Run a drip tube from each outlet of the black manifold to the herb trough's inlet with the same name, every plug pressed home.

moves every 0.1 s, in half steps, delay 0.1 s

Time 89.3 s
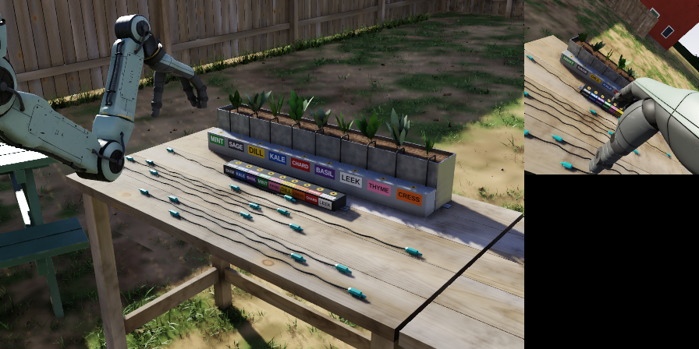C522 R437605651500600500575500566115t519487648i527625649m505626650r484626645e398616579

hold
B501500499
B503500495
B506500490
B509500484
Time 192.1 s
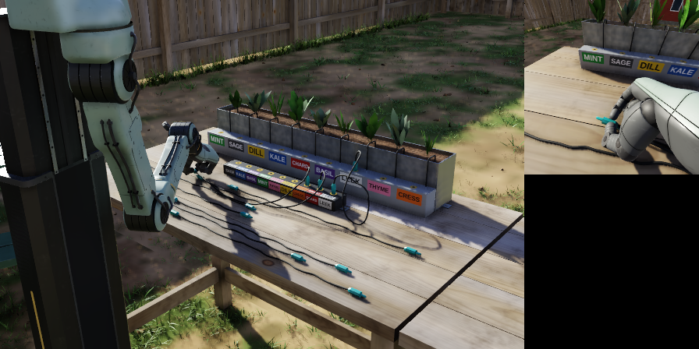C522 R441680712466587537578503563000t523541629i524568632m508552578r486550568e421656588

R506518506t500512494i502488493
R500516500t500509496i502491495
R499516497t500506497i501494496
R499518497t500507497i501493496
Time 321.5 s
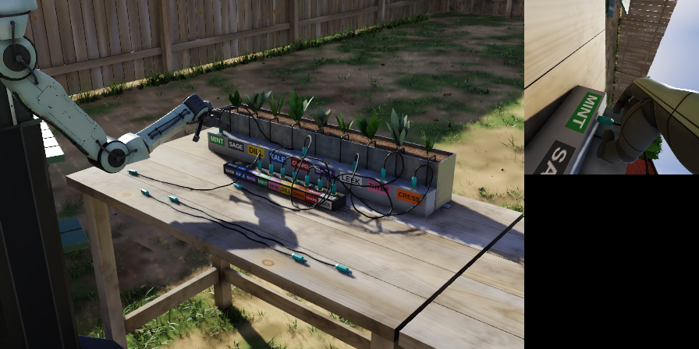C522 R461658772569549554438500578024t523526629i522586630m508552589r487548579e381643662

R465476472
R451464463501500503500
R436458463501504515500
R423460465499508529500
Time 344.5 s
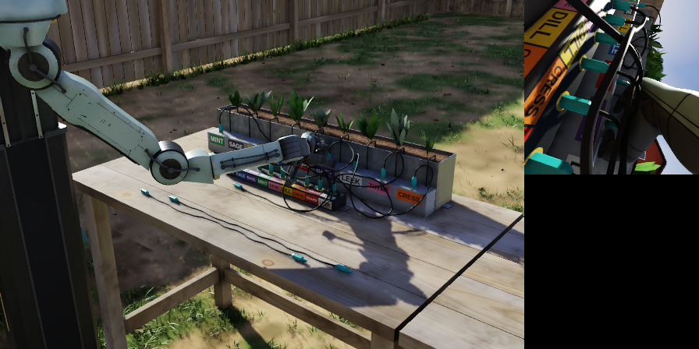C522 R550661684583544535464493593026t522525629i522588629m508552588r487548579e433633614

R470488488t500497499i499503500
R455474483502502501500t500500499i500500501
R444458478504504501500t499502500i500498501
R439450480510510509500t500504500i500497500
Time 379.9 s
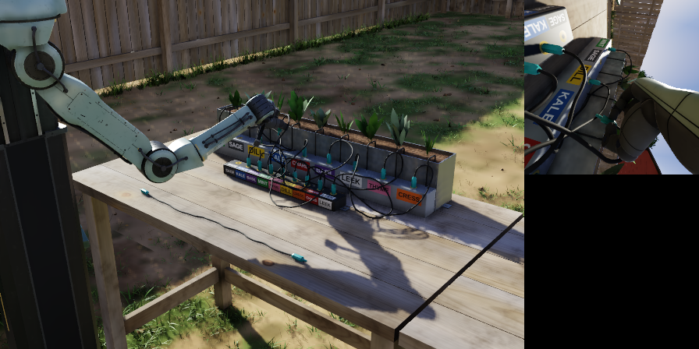C522 R515643720568549554441493581000t523541629i525566631m508554576r486552567e423637627

hold
hold
hold
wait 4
R506512502502500488500
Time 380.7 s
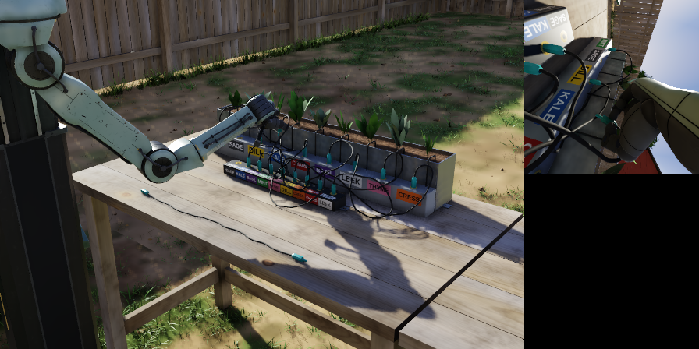C522 R515643720568549554441493581000t523541629i525566631m508554576r486552567e423637627

R510528503503500478500
R506538502504500476500
R500540500505500478500
R498534499502500486500t503523487i505478485
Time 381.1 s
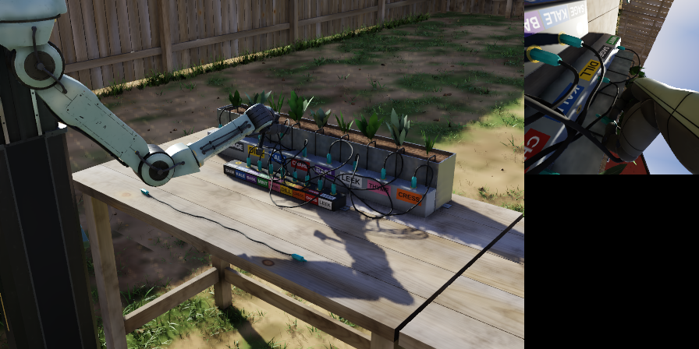C522 R516647720573541555441498580000t523541629i525566631m508554576r486552567e420640626

R498526499
R500512500
hold
hold
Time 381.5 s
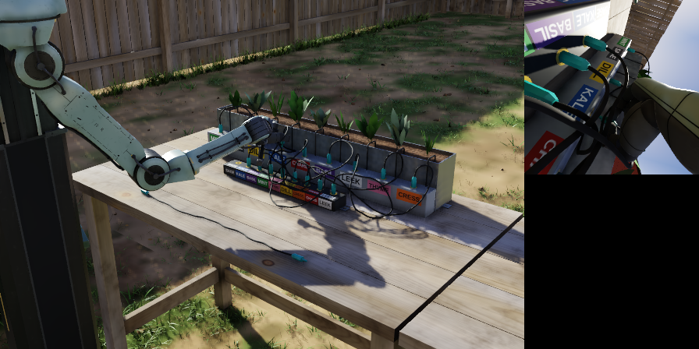C522 R516654720576534555441502580000t522541629i525566632m508554576r486552567e418642625

hold
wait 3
R499506502
R499510502
R497510501
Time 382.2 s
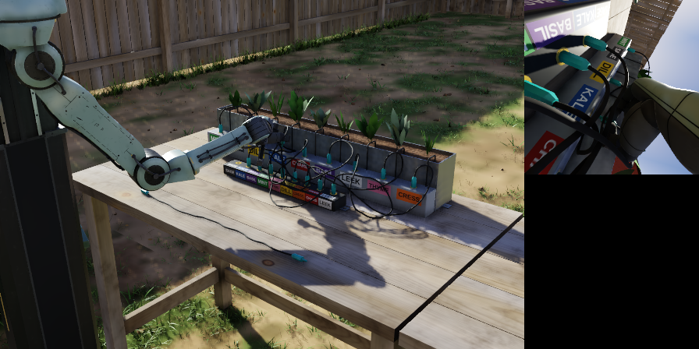C522 R516654721576534555441502580000t522541629i525566632m508554576r486552567e418642625

R498512499
R500512500
R500510500
R500506500
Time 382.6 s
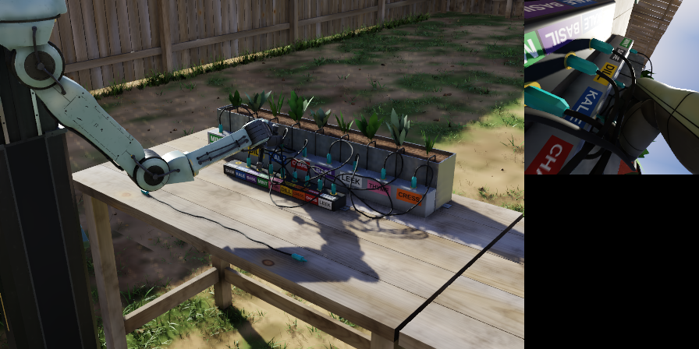C522 R516656721576534555441502580000t522541629i525566632m508554576r486552567e417642625

hold
hold
hold
R502506501
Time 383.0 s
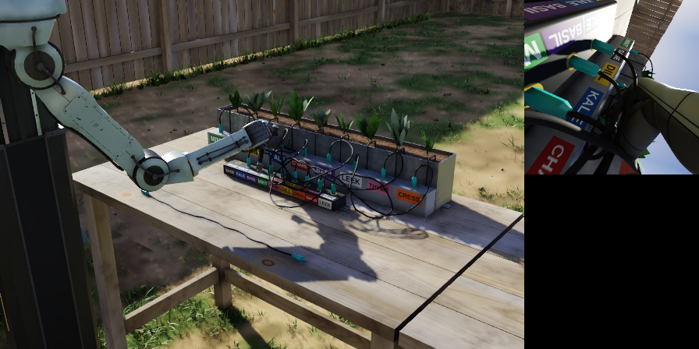C522 R516657721576534555441502580000t522541629i525566632m508554576r486552567e417642625

R500508500
R499508497498500506500
R497508497494500511500
R496508494494500513500
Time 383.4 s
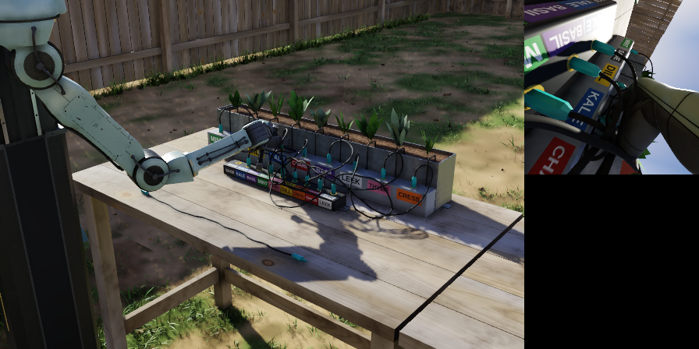C522 R516657721576535555441501580000t521541629i525566632m508554576r486552567e417642625

R496508494494500513500
R497508495
hold
hold
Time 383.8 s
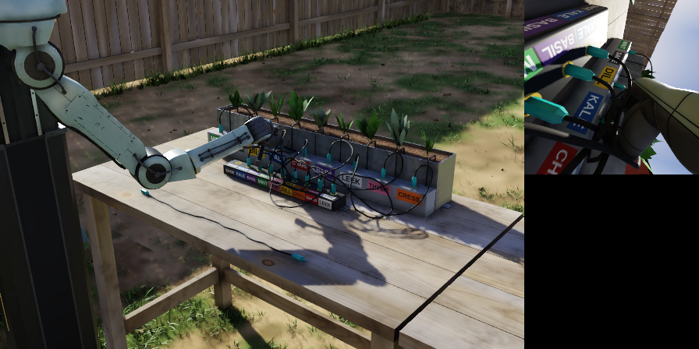C522 R515658720573543554441500580000t521541629i524566632m508554576r486552567e419641625

hold
R498506499
R498508499499500502500t505526484i506474481
R499512497t505527483i506474480
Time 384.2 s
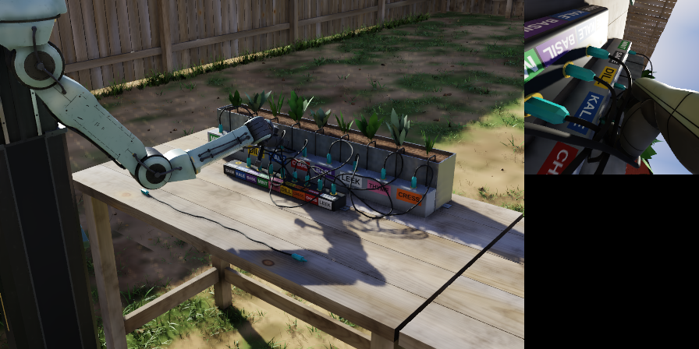C522 R515658720573543554441500580000t521541629i524566632m508554576r486552567e419641625

R499518497
R499528497
R499536497i506473480
R499544497t506527484
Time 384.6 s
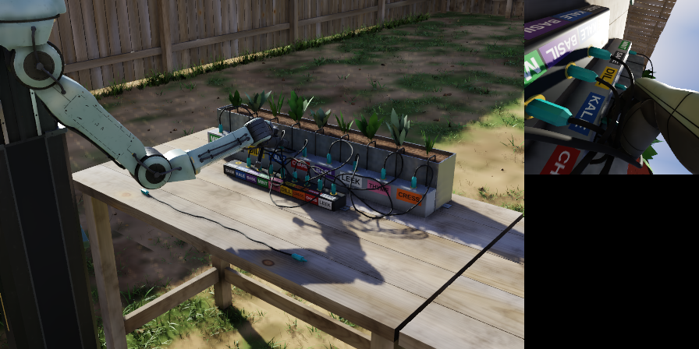C522 R515659720573542554441500580000t520542629i524567632m508554576r486552567e419641625

R498544499
R498546499
hold
hold
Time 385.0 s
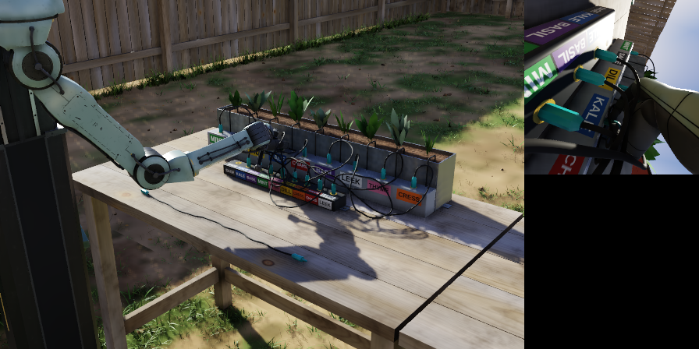C522 R515661720573542554441499581000t516542628i524567633m508554576r486552567e418641625

R500540500495500503500
hold
hold
R497520501
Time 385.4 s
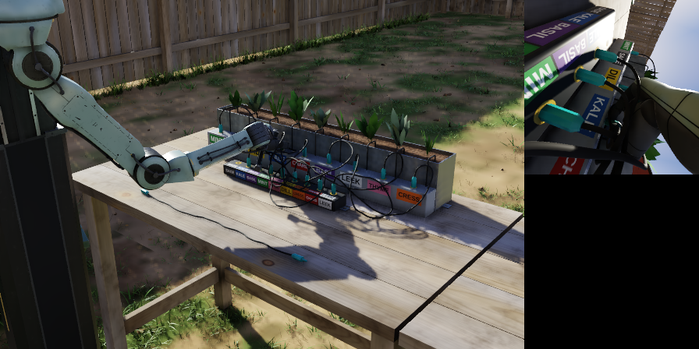C522 R515661720573542554441499581000t516543628i524567633m508554576r486552567e418641625

R494506500t509518490i504482486m500499503r500499503
R494502500t507501498i500502495m500498509r500497507
R492504498t505488501i498516497m500500509r500499508
R489504496t505486501i498519498m500499509r500499507
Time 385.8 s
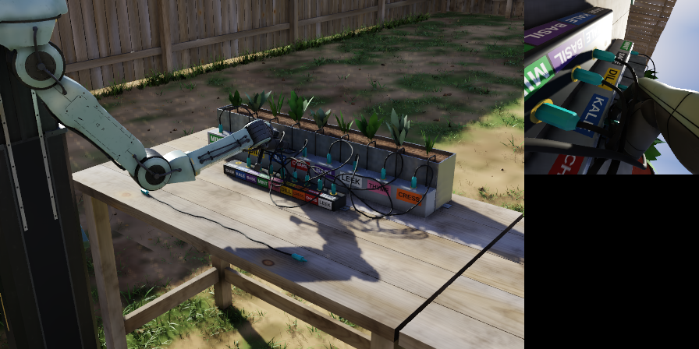C522 R515661720572544553441500581000t520541628i525569630m508552582r486550572e418642625

R489498494t502485502i497518500m500500503r500499506
R485494489t501490500i498511500m500499504
R475488479i499507500
R462470469501502503500t500500499i499503500
